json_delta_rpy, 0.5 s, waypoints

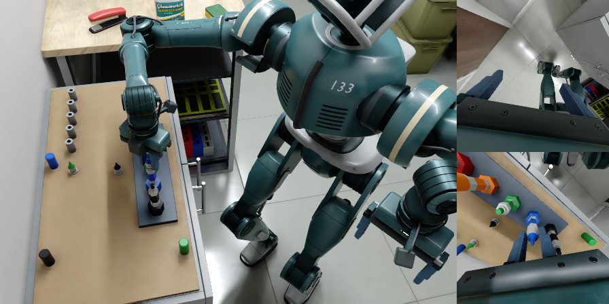R 418 -233 138, 0 -1 -100, -30 95 -1, 24. L 298 320 276, 0 0 -100, 0 -100 0, 110. Base. Camera 751 322 939, -48 -43 -77, -70 71 4

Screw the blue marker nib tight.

{"right": {"position": {"x": 0.1, "y": 0.1, "z": 0.2}, "rotation": {"roll": 0.0, "pitch": 0.1, "yaw": -67.4}, "grip": 0.13}, "base": {"forward": -0.1, "left": -0.2, "turn_left": 0.0}}
